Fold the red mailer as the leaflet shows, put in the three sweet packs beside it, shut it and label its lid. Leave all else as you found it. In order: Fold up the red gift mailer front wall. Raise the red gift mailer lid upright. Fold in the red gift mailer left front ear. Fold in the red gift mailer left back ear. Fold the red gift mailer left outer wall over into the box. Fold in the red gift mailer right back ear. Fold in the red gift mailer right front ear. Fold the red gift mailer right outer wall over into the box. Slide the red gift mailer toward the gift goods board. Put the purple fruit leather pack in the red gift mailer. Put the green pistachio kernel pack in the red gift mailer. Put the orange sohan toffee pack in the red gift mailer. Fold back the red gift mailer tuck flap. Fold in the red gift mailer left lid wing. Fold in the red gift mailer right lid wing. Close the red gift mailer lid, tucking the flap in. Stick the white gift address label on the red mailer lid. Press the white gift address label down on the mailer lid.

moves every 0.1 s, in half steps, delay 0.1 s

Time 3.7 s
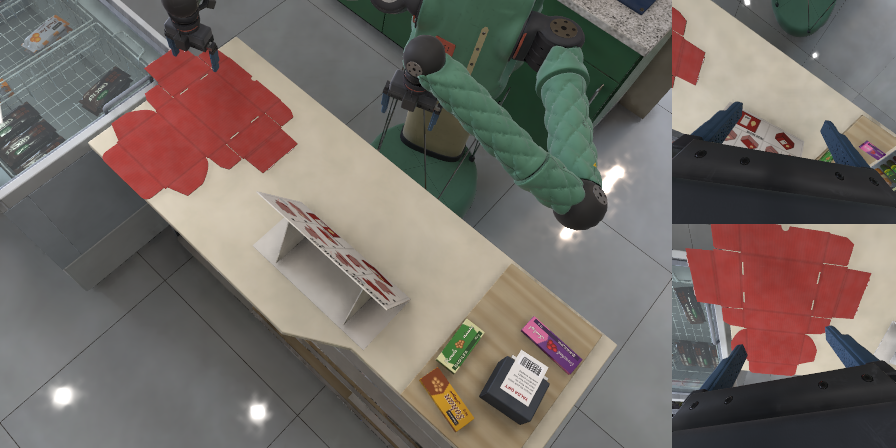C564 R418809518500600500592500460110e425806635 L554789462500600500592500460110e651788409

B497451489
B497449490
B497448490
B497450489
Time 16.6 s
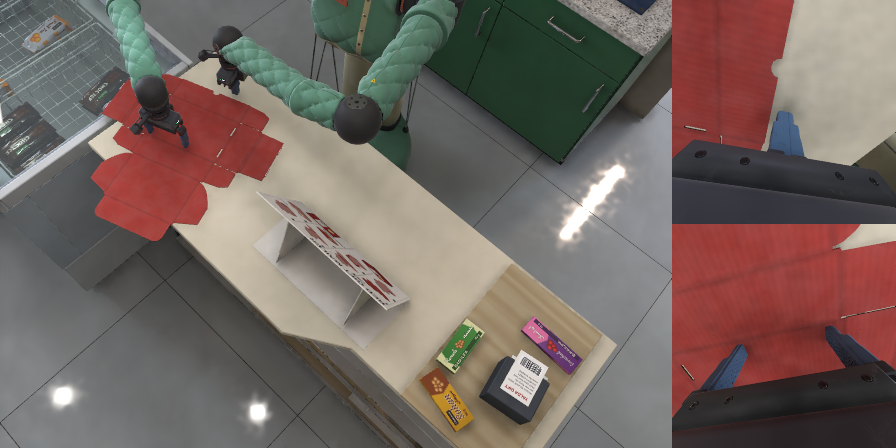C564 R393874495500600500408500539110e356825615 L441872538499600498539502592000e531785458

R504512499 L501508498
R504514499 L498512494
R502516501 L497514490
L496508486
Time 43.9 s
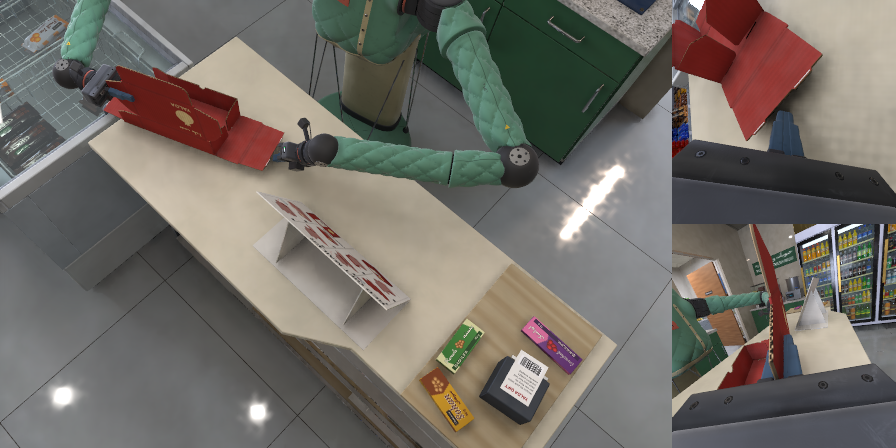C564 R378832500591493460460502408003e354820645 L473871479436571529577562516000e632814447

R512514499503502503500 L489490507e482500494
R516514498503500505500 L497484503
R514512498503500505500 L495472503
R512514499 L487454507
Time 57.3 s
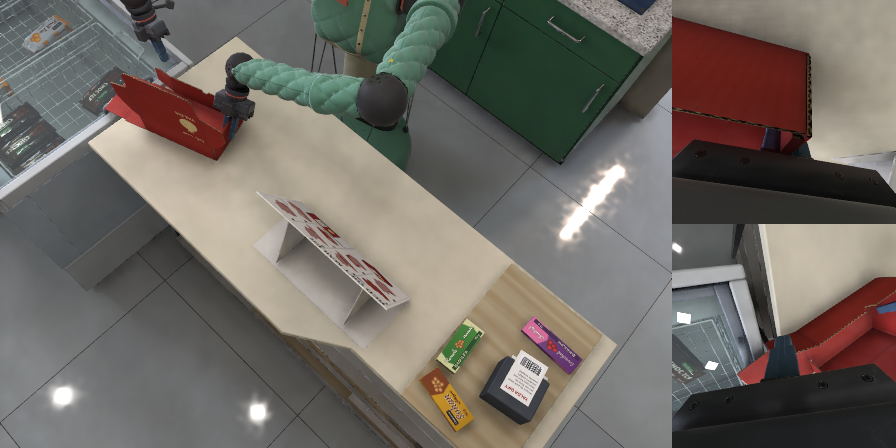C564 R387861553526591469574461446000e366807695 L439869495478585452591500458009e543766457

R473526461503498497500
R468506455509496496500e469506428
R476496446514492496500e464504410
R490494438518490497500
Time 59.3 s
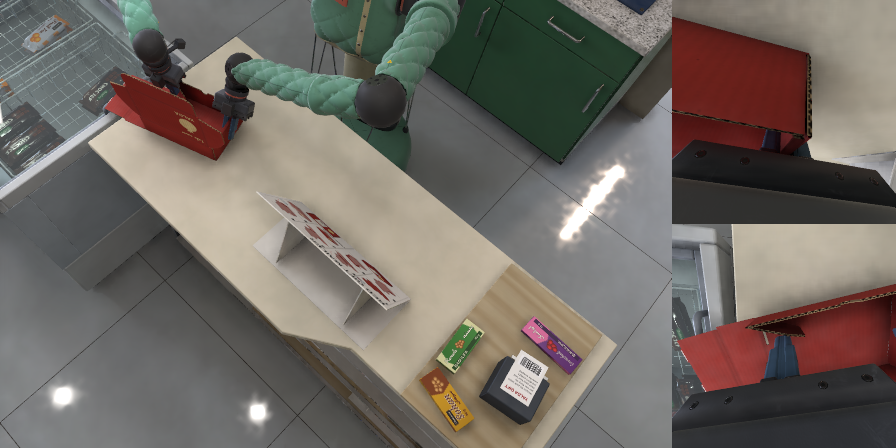C564 R394855527515599505589489457000e353804646 L438869495478585452591500458009e543765457

R484464500496502491500
R496482499
R502496499500500500500
hold
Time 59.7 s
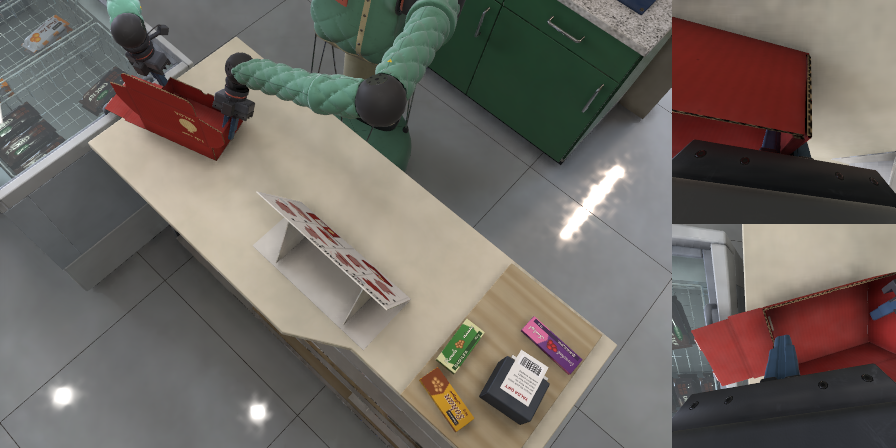C564 R391848526520598502588483456000e353803648 L438869495478585452591500458009e543765457

hold
hold
R481498505497506495500 L502498501501500502500
R455500512495512489500 L502498501503500503500
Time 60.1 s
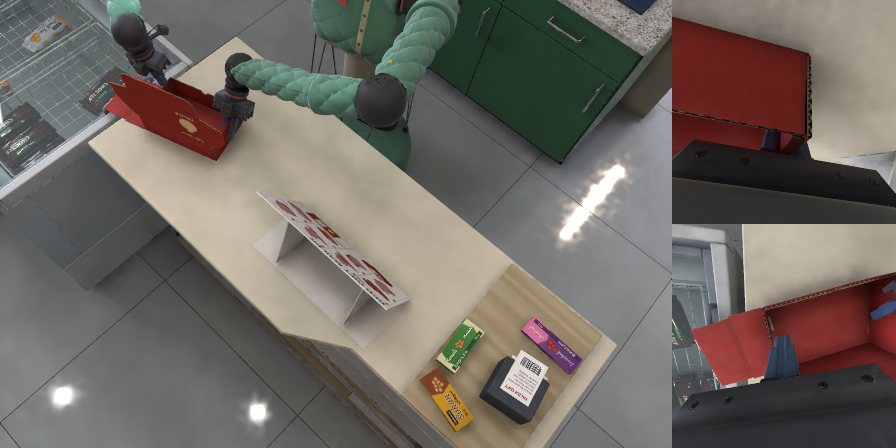C564 R391849527521598502588482456000e353803650 L438869495478585452591500458009e543765457

R426500519491518482500 L502498501503500503500
R406498520487524474500 L502498501503500505500
R393500524487526472500 L502498501504500507500
R393502524487526472500 L504498501504500507500
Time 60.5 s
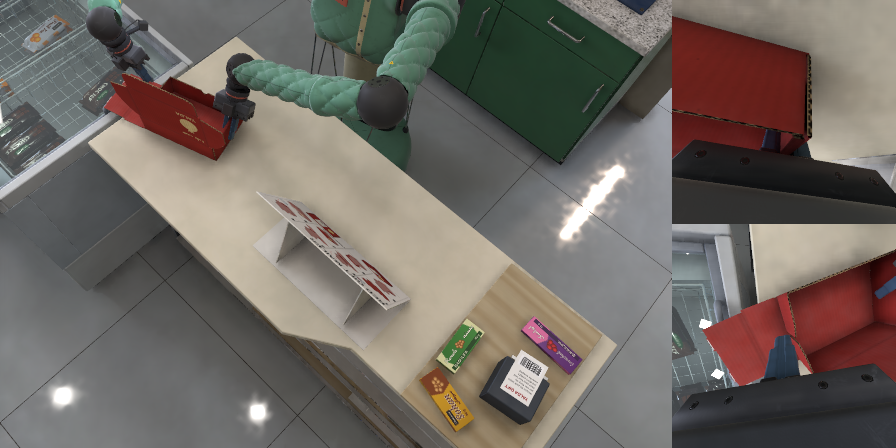C564 R373849530535593491576466446000e355806664 L438869495475585453591503458009e545766456

R399512526490526468500e507510533 L504498499504500507500
R407526530493526465500e506512523 L504498499504500507500
R417542532497524464500e503518512 L504498499503500505500
R429554531499522463500e500518500 L502498501503500503500
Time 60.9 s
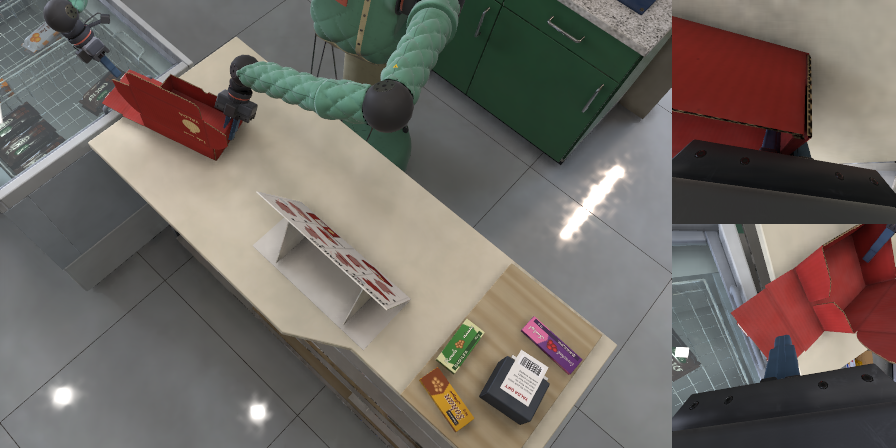C564 R351854536554581476554445436000e357809672 L439869495471584455590509458009e548768454

R467566517499516473500
R506568498501508487500 L502498501501500502500
R534552487
R546524480 L504498501500500500500
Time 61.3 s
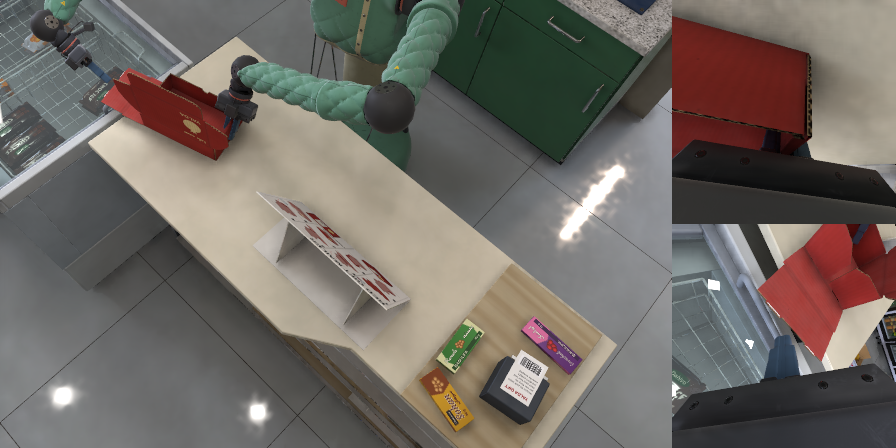C564 R345869539564571471537438431000e357812672 L439869495470584455590510458009e549768454

R540504486 L502498501499500496500
R523494492 L501498502498500492500
R510486497 L499498502496500491500
R504480499 L499498502496500491500
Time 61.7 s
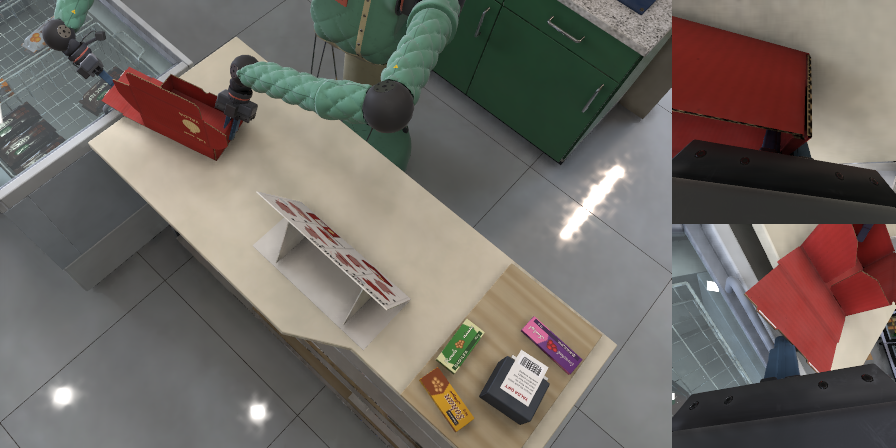C564 R352870536564571470537438431000e357812671 L439869495474585454591505458009e545767456

R512464497 L499498502498500492500
R523448492500500500510 L502498501498500494500
R534438487
R541434483500500500540
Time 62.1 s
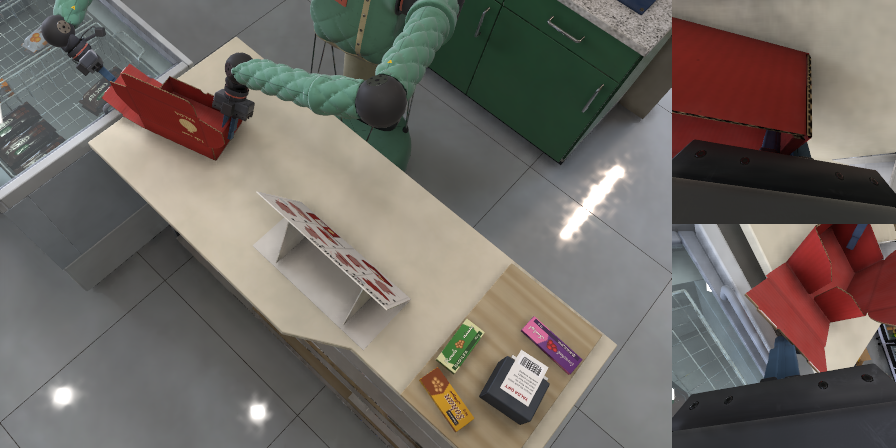C564 R354862535564571471537438431009e357811672 L438869495478585452591500458009e544766457

R548440479499500498500
R554452478499500496539 L501498502
R557466475497500497500e494496477
R561480474497500495524e493496475
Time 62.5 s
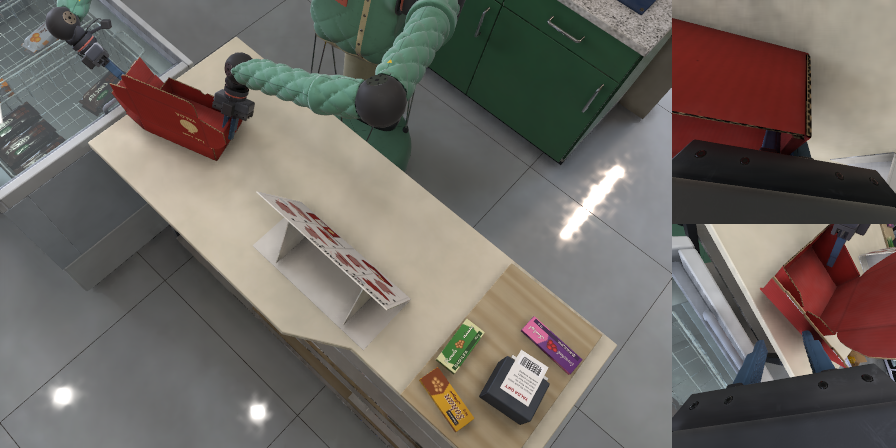C564 R365851530565570470536437431070e357809670 L438869495478585452591500459009e543766457

R563492473497500495500
R561500474499500496511
R559508474499500498500
R556514477500500500504
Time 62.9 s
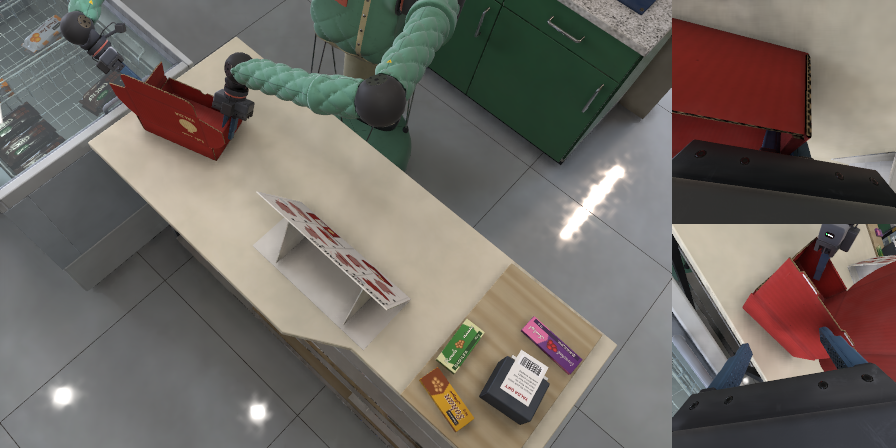C564 R378850524567568469535435432096e356810666 L438869495478585452591500459009e543766457

R551518481501500502500
R545522482502500508500
R536530487502496516500
R527538491502490522484
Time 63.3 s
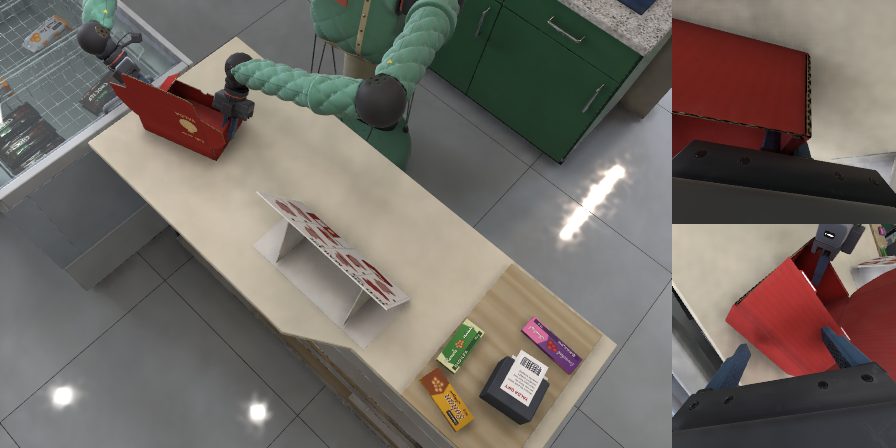C564 R387855519564570470537437432100e355811662 L438869495478585452591500458009e543766457

R515542496502484531500
R508540498502480539466e493494458
R504534499501474543500
R506532498502470547490
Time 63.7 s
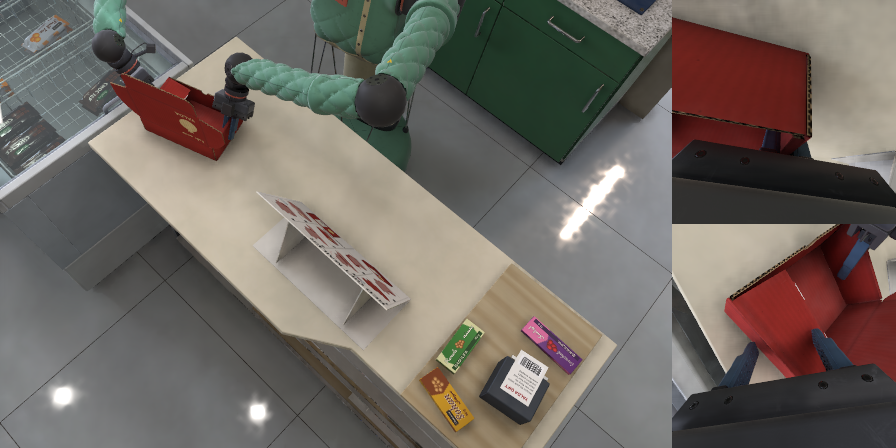C564 R389863519552582477556447436067e354810658 L439869495479585451591499458009e543765457

R501532502506470546490
R499528502506470546477
R493520504500476549500
R497512503489484552490
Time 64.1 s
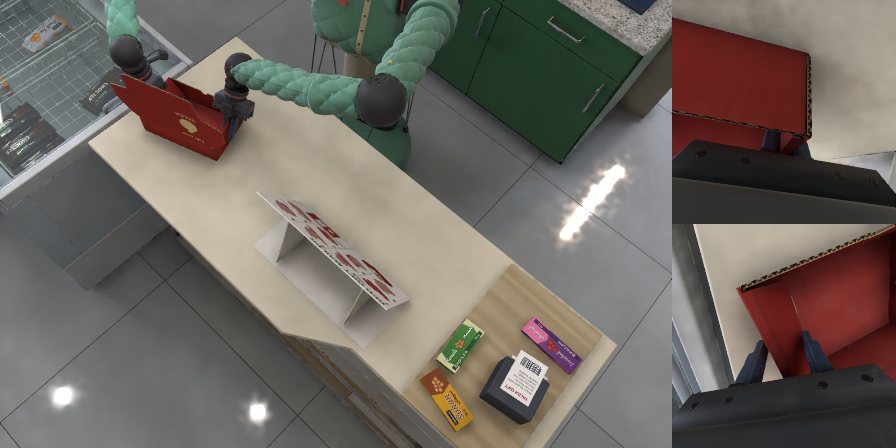C564 R387869520520598490585478452035e353808649 L439869495479585451591499459009e543765457

R493502504470494551490
R493494504454500545490
R491494504453502533490e508504564
R492496502460500523490
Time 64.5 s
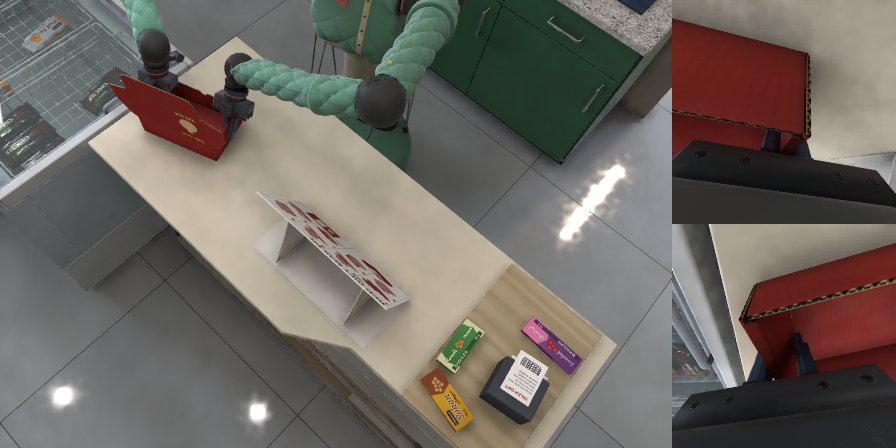C564 R385869520486593467591499458023e355808659 L438869495478585452591500458009e543766457

R494502502473500515490
R498506501486502508500
hold
hold
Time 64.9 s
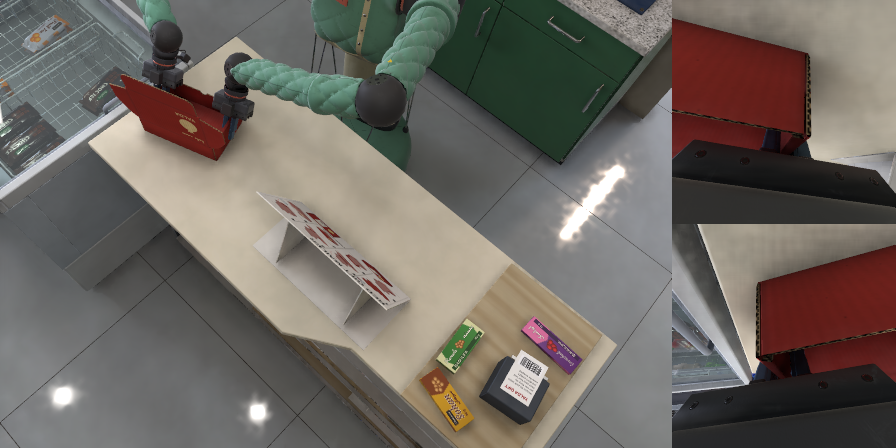C564 R384868520479585451591499459015e356809665 L438869495479585452591500459009e543766457

R500506500501502502493
hold
R502508499
R502510499
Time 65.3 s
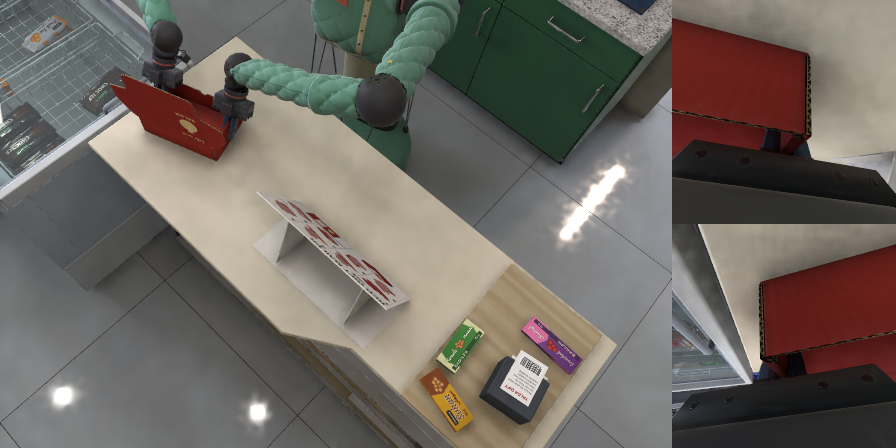C564 R384869520478585451591500458009e356809665 L438869495479585452591499459009e543766457

R502514499
R502520499
R502524499
R502530499
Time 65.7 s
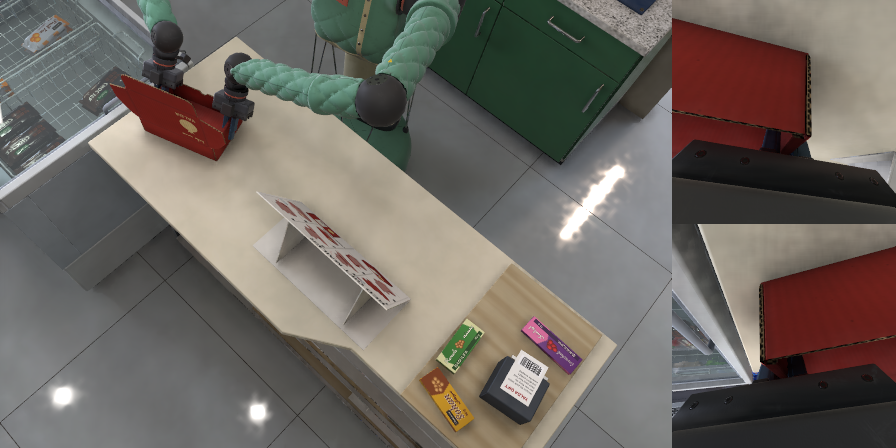C564 R384869520478585451591500459010e356809665 L439869495479585452591499459009e543766457

R502532499
R502528499
R502528499
R501522498498502501500
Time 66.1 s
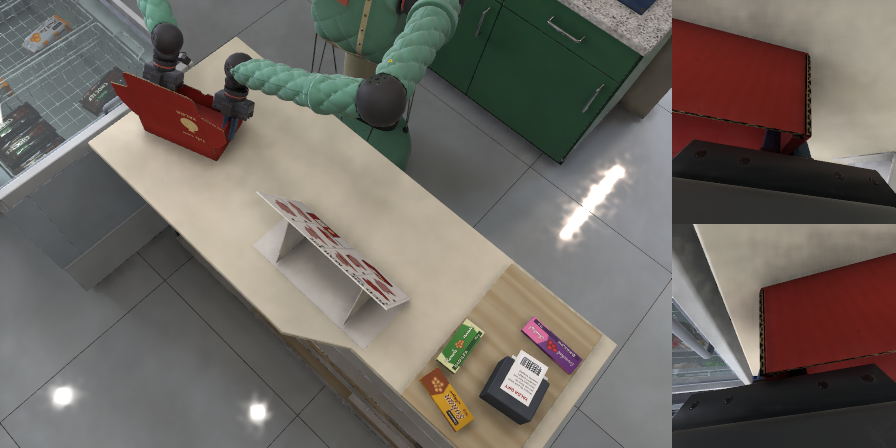C564 R384871520478585452591500459010e356809665 L439869495479585452591499459009e542766457

R501514498
R501508498
R501500498496502501519 L501498502501502502519
hold
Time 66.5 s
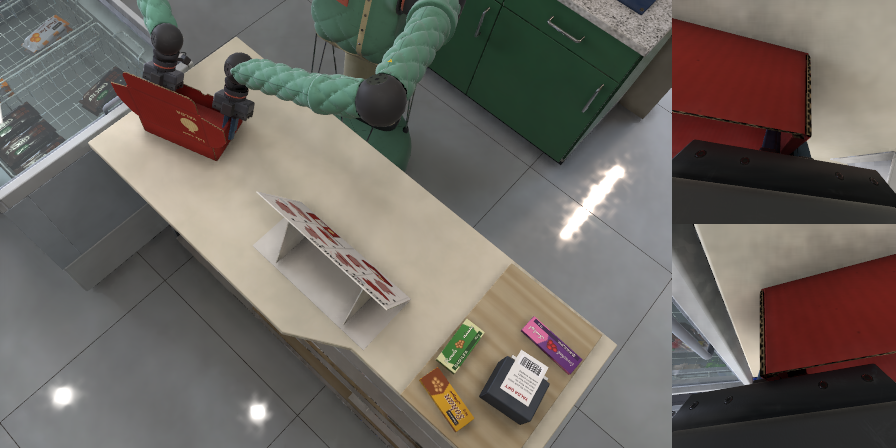C564 R384871521478586453591500459009e356810665 L439869495479585452591499459009e543766457

hold
hold
hold
hold
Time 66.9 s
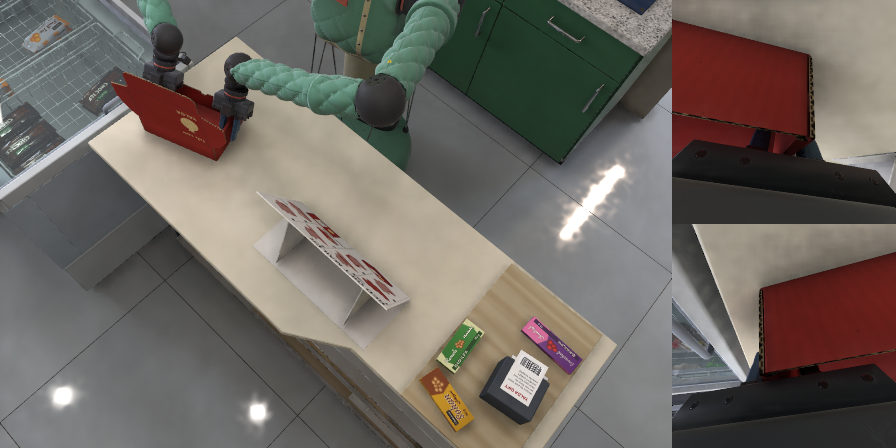C564 R384871520478585452591500459028e356810665 L438870495478585452591500458028e543766457

R502502499
R502502499498502501480 L502496501500500500481
hold
hold
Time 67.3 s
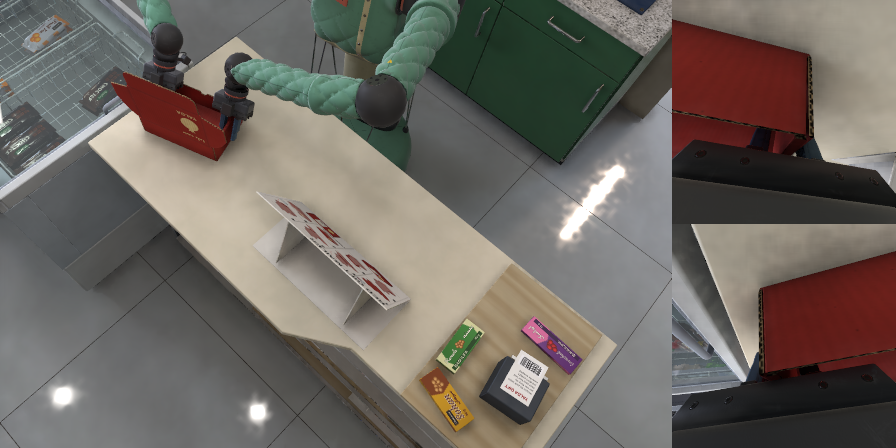C564 R384871520479585452591499458011e356810665 L438869495478585452591500459010e543766457

hold
hold
R502498499 L501496502500502500497
R502492499 L501492502
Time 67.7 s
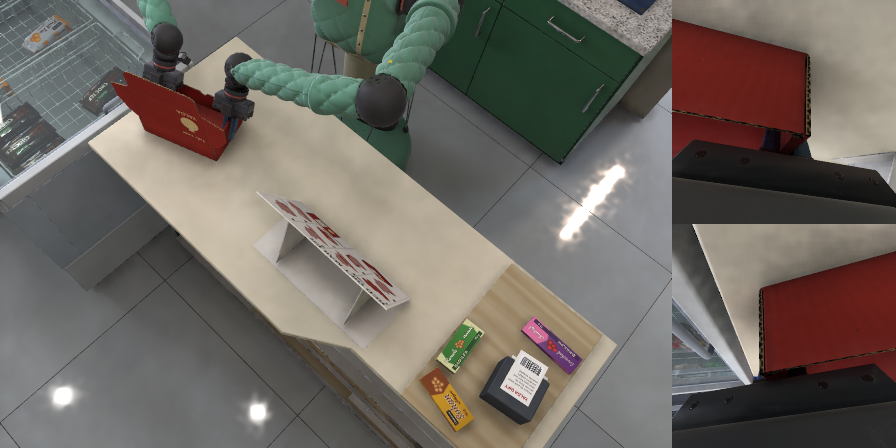C564 R384871520478585452591500458010e356810665 L438869495479585452591499459009e543766457

R502482499 L501486502
R504474499 L501482504
R504476499 L503484503
R504480499 L503490503
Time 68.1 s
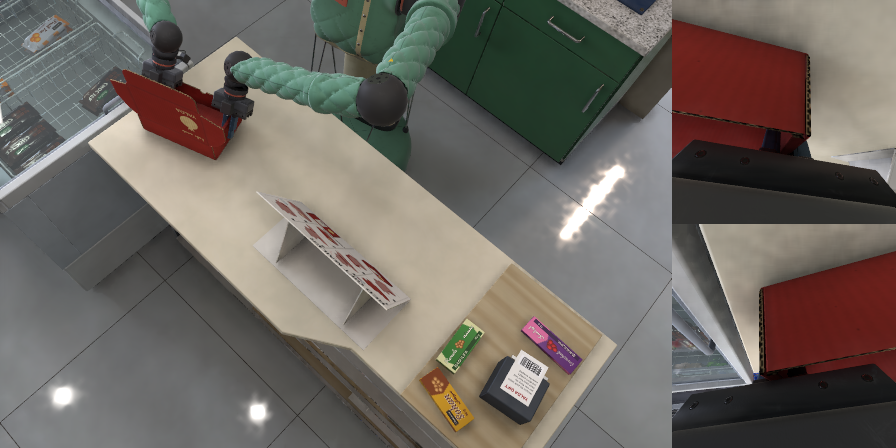C564 R384868520478585452591500458010e356809665 L438867495478585452591500459009e544764457

L501494504
hold
hold
B500501499
B498506499
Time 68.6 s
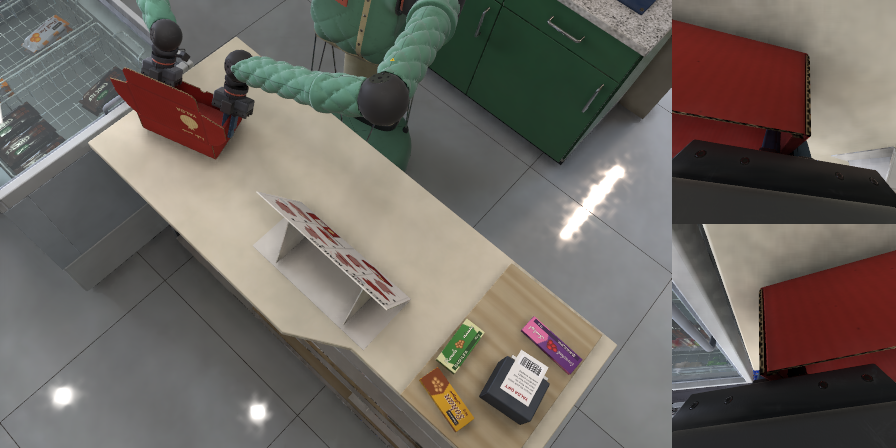C564 R384867520478585452591500458010e356809665 L438866495478585452591500459009e544764457

B496513498
B495519496
B494525494
B492532493
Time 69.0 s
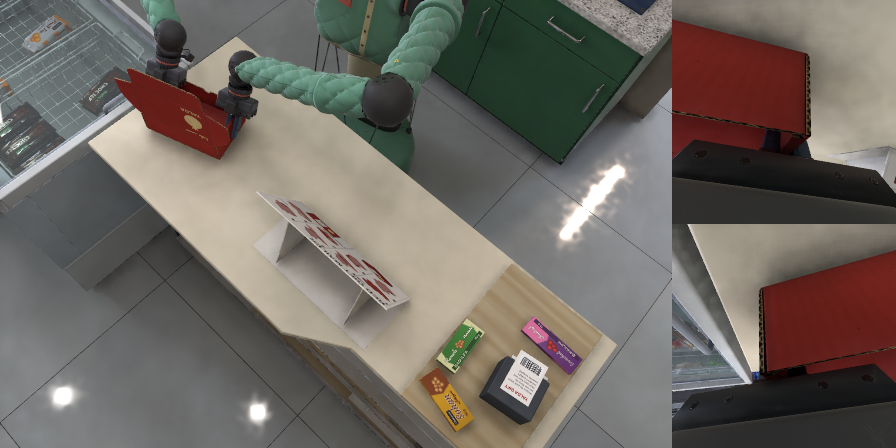C564 R389867520477585452590500457010e364809665 L444866494477585452591500458009e551764455

B490539492
B488544491
B487549490
B486554489
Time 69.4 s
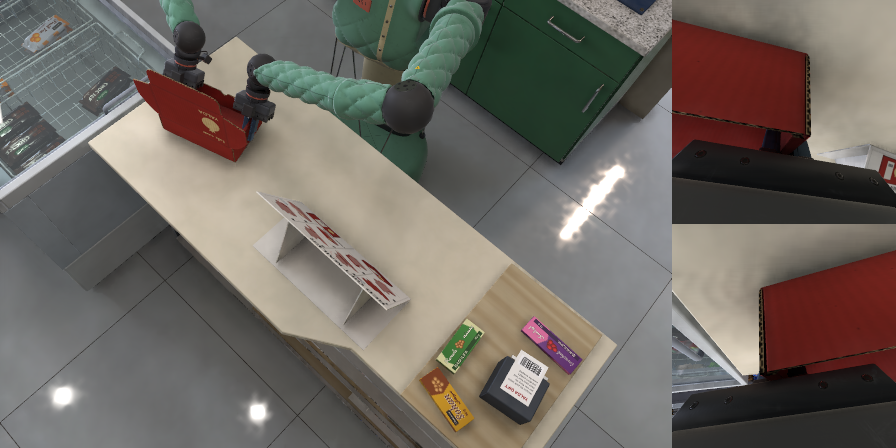C564 R404867519476585453589500455010e384809665 L458866492476585452589500455009e565764449

B485558488
B484563487
B484564487
B483568486
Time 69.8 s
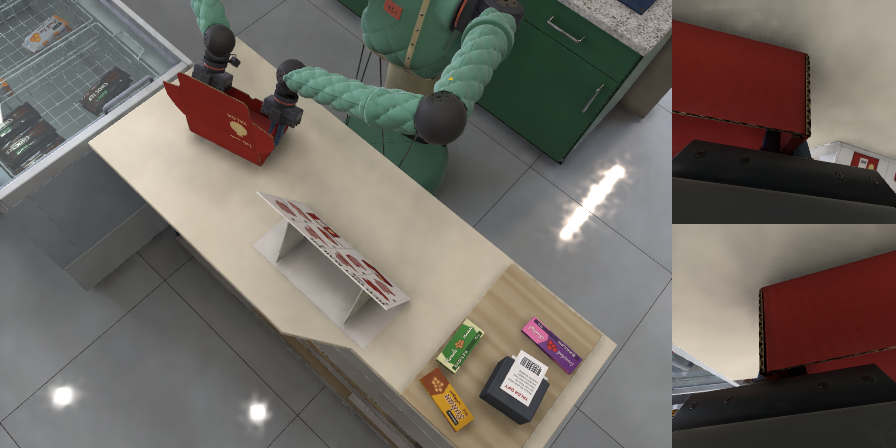C564 R426867517474585454588500452010e412809664 L479866488474585453588500452009e584764441

B483569485
B482570485
B482571485
B482570486
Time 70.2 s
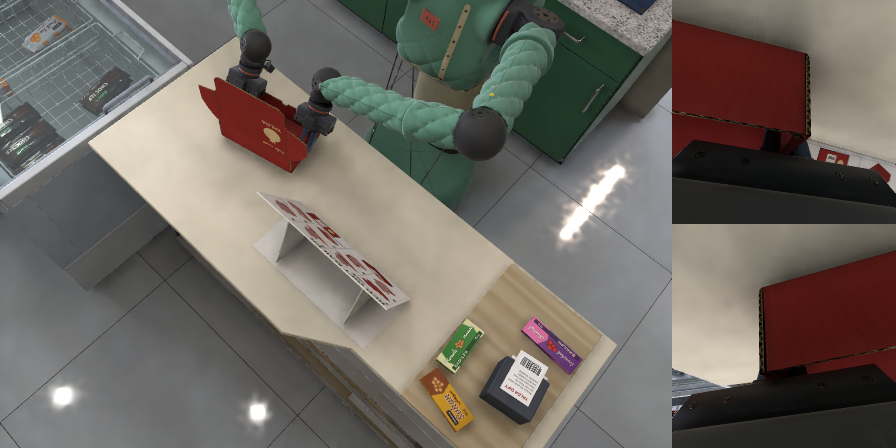C564 R451867514472585455585500448010e444809661 L503866482472585455585500448009e606764431

B482570486
B483567486
B484565486
B484561487
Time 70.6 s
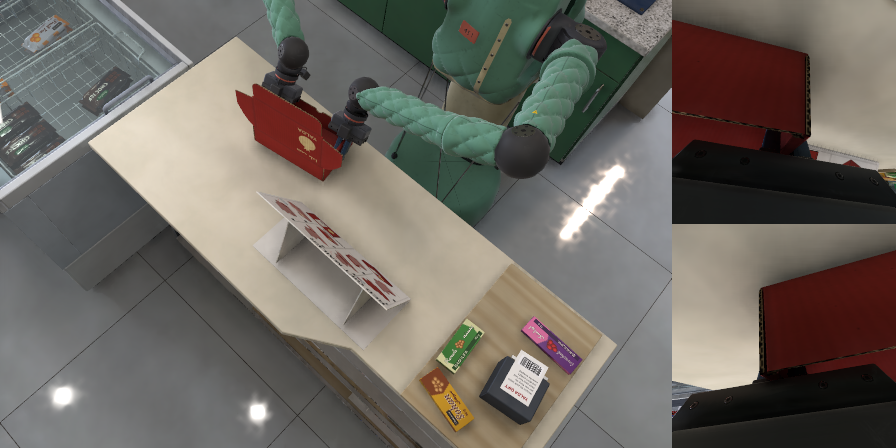C564 R476867510470585456583500444010e475809657 L526866476470585456583500444009e627764421

B484559488
B486555489
B488549490
B488545490
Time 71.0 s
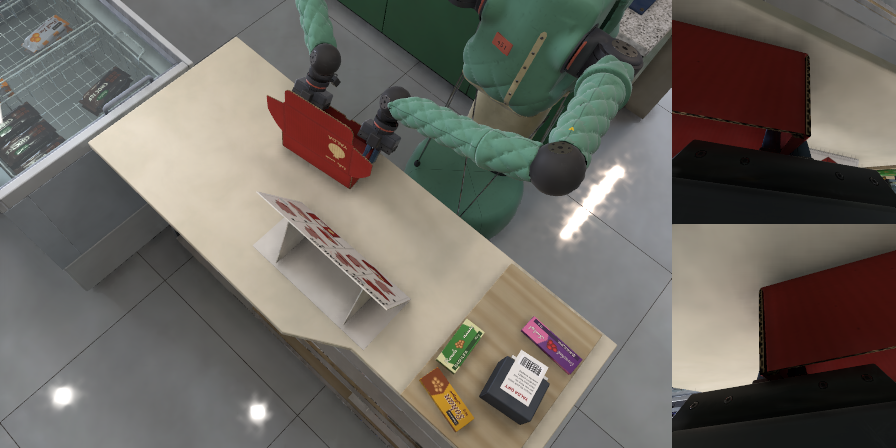C564 R497867506469585457581500441010e500809653 L546866470469585457581500442009e643764411

B490539492
B491534493
B493527494
B495520496
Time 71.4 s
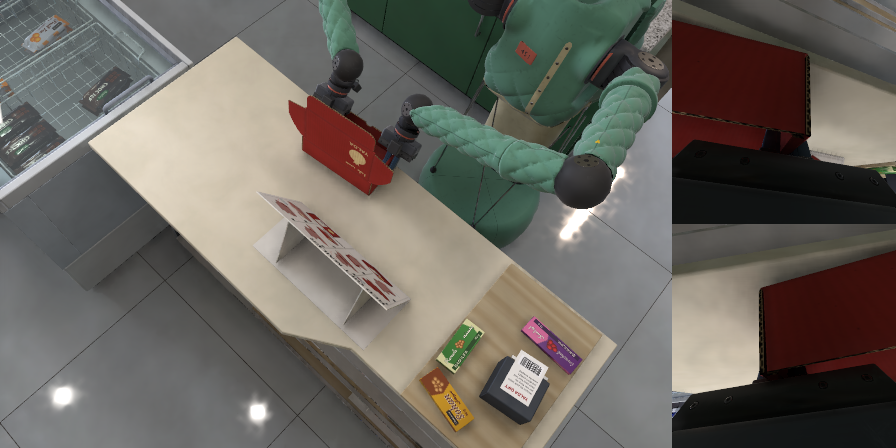C564 R510867503468585458579500439010e516809650 L558866466468585458580500440009e653764405

B497513497
B498507499
hold
hold
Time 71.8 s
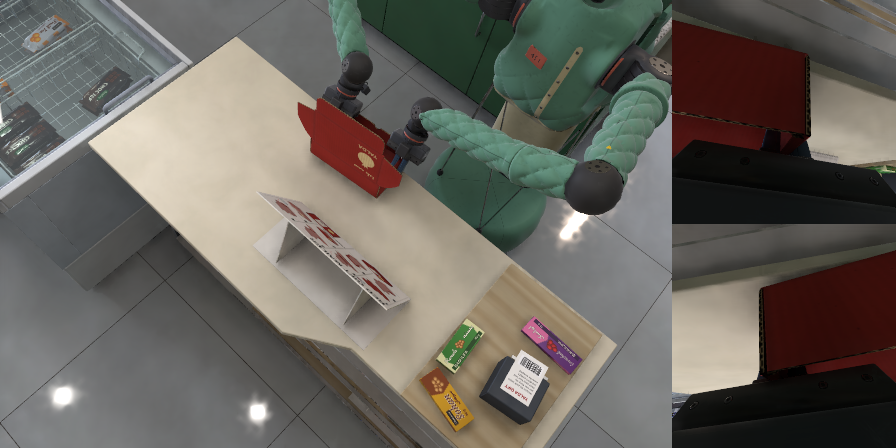C564 R514867501468585458579500439010e520809649 L562867464468585458579500439009e656764404

R508492490498500501500 L507496496500500500500
R513492478498498501500 L515496486
R521492463500498500500 L522498474500498500500
R525494452500496500500 L527498462
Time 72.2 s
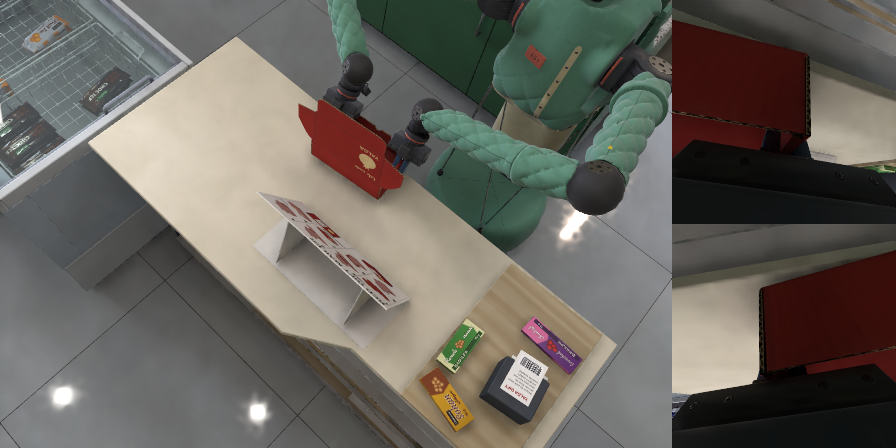C564 R515867499468585458580500440010e518809647 L563866463468585457580500440009e658764403

R531494436498496501500 L534498448499496498500
R536494423498494499500 L542496438499494498500
R539494413498492499500e471506404 L546498430499494498500
R543494410498492501500e473504397 L547498428499494498500
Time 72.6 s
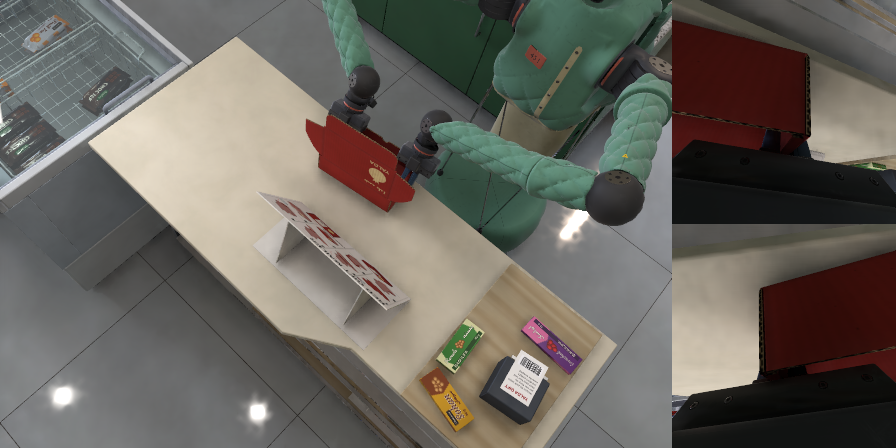C564 R521867484470585457582500443010e512810628 L570866450470585456582500443009e671764395

R544494408498492501500e476502393 L551498425500492500500
R543496410498492499500e482508397 L549500427500492500500e563504471
R540498415498492499500e487512402 L544500433499494498500
R536498424498494501500 L540500438499494498500
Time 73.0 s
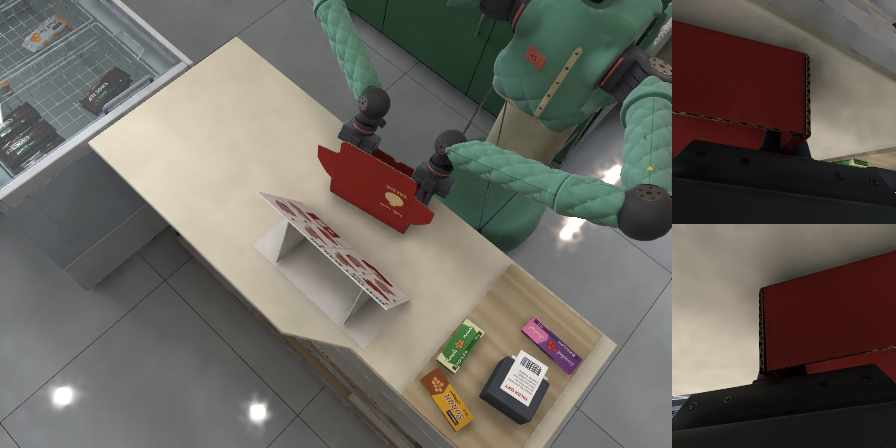C564 R529867465472585455585500448010e507811607 L581867433472585455586501448009e687763388

R530502441498496501500 L532506455
R523504455498496499500 L526510464499496498500
R515508471 L516512481
R511510485 L508514492
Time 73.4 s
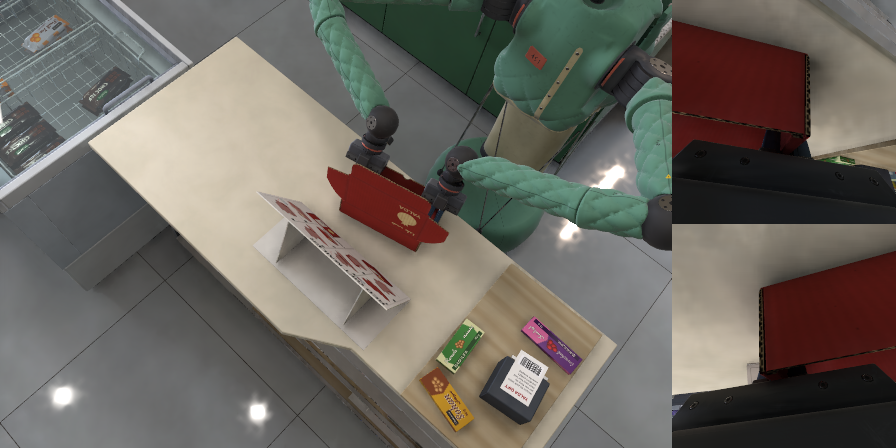C564 R534869453474585455587501451010e507812596 L587869423474585454587500451009e694765385

R507506494 L504512499
R505504497498500501518 L502512499500500500519
hold
L502512499
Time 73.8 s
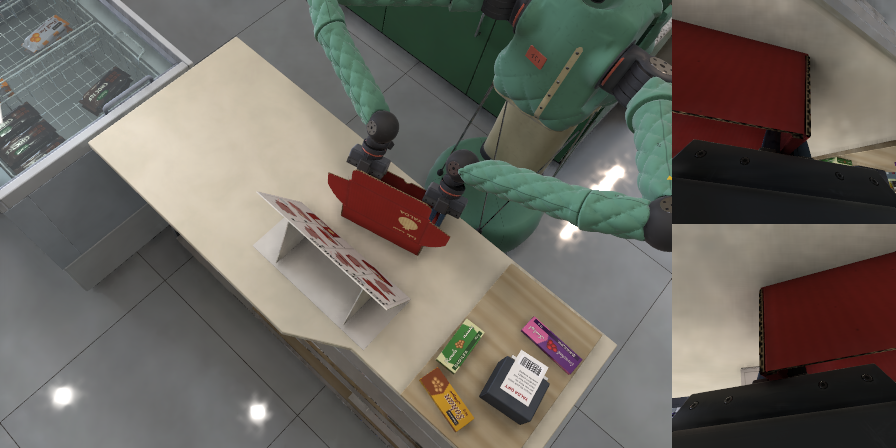C564 R535871452474585454587500451026e507813595 L587869423475585454588500452010e694766384

hold
hold
hold
R500478500507500496500 L502478499507500496500
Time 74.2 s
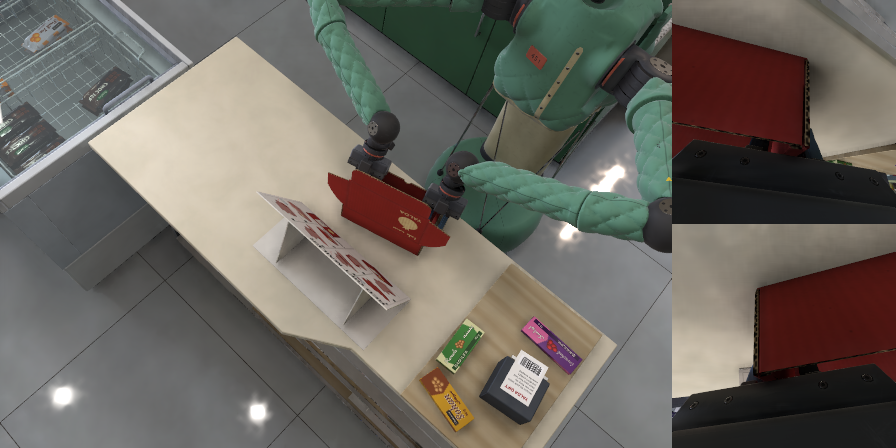C564 R536871452474585454587500451028e507813595 L587871423475585454587500452028e694767384

R500452500518500489500 L502454499518500489500
R502418499529502484500 L504422501529500484500e530470503
R503400503538508478512 L512402505538496480540
R496402509533526469500e503450450 L528402503539480484540
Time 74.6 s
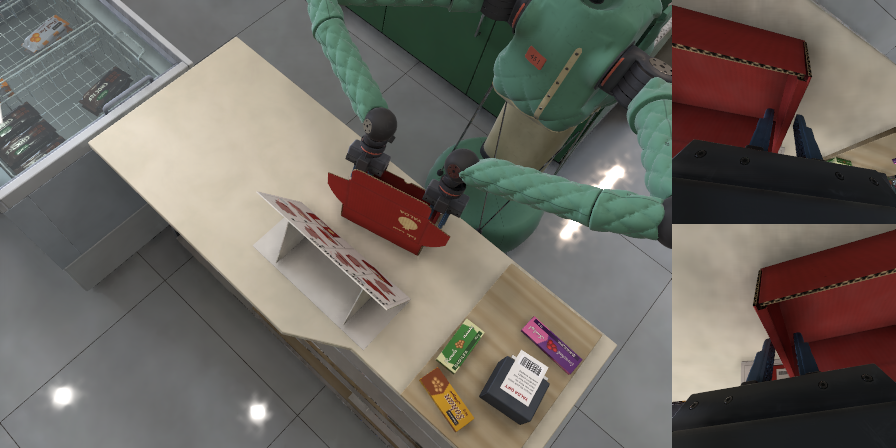C564 R535856452484595472586499449028e507803588 L588857423485595472588500452028e702760385

R486420516525550462500e502468468 L547418498538464488540
R474440521519574460500e502484483 L564434492533448491540
R471454522514588459500e500496500 L576446482527438493519
R466458521512598458500e500500508 L583460462521440494500
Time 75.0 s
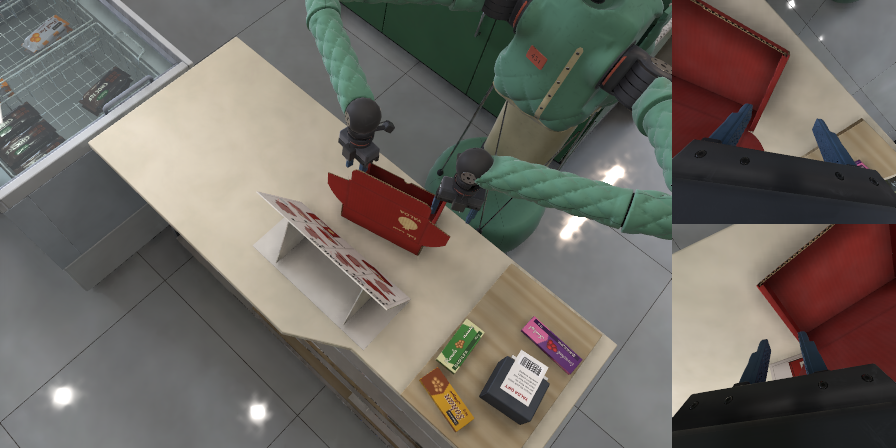C564 R530843456505599489549488414040e507798587 L600842421498600493599501486086e717758383

R468456521512598460500 L583470437514448496500e593514490
R470458518512596460500 L581486413508458498500e591518493
R467456517514598459500 L580492393504464499500e591524493
R471462514520592458500 L579500389500470500500e583532495
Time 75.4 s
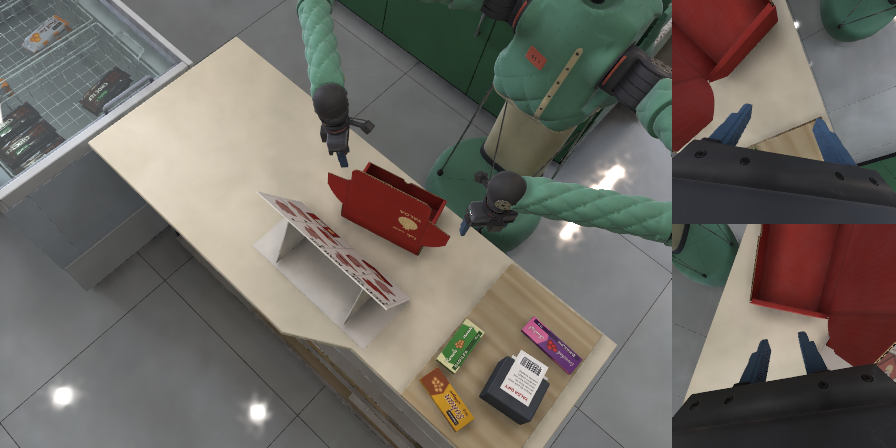C564 R523834460528595486474494404040e507797593 L617838403500600500598500520086e740761381

R472462511527588454500 L578500387499470498500e578532498
R477464508534584450500 L578500385499468498500e571530502
R479464506540582446500 L578500385498470499500e565528504
R480466503542580446500 L578498387498470501500e559526505
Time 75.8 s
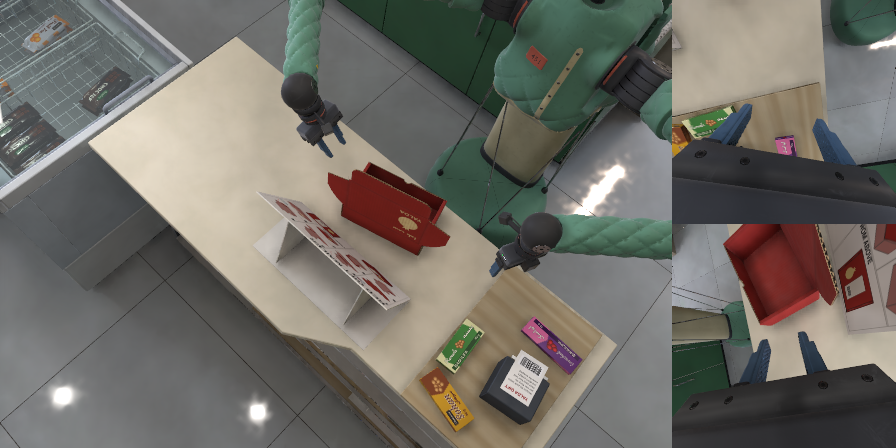C564 R517827462552584483426533441040e507797596 L633839378500600500591500541086e760767382

R478464504544580445500 L578498387500470500500e551526505
R478464504542578446500 L577498389499470498500e543524505
R475464500543578443500 L576498387498470499500e532522504
R478468493548572444500 L573502392498472501500e526520504
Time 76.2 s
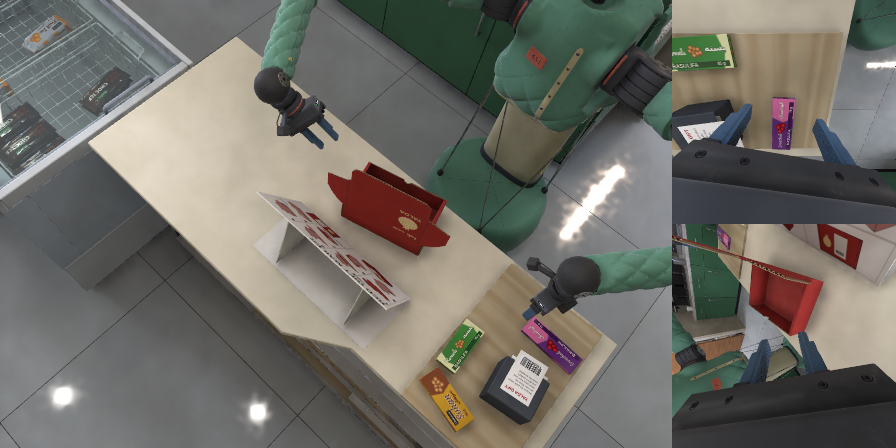C564 R512819462570565470433574505040e507797600 L650839353500600501579499561086e773773384

R480472489553562443500 L567508402498474501500e515518500
R484476479562548436500 L550522429498480499500
R489478472567538431500 L527532460498488499500
R491480467569532430500 L508524483
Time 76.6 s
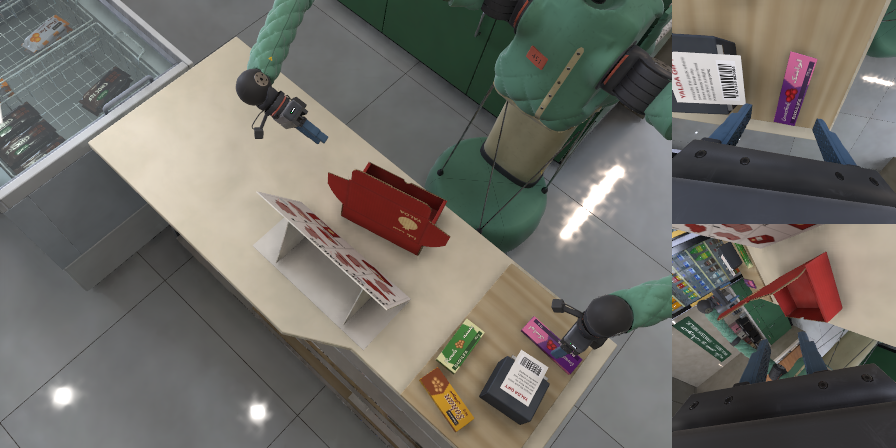C564 R508814457583543465484579559040e507797595 L661844337500600500569500572086e778777385

R490478468570530428500e499508434 L501508498
R490478468568528429500e499510442
R490476468569530430500e501512456 L502494506
R497478464565528433500e502512467 Le480500493
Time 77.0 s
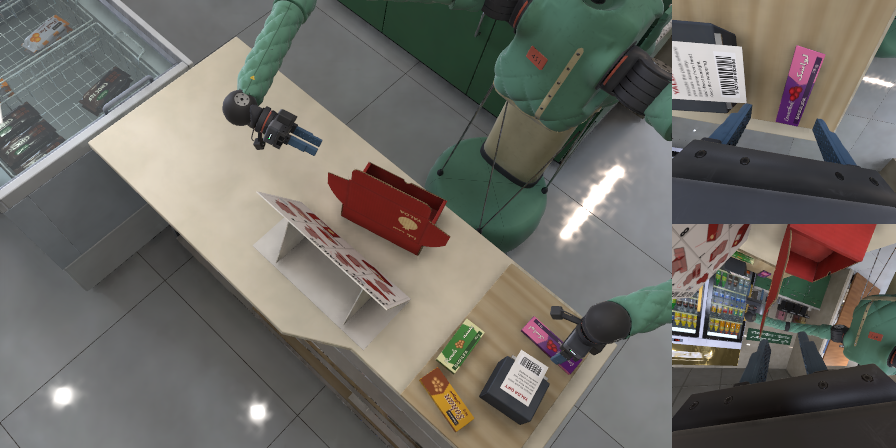C564 R506810449591514461533532589040e507797588 L661845336500600500569500573086e779777385

R506484461553524443500e499516473
R520486466534516464500e500502477 L499494502
R529498476516508483500
R522496488505502495500
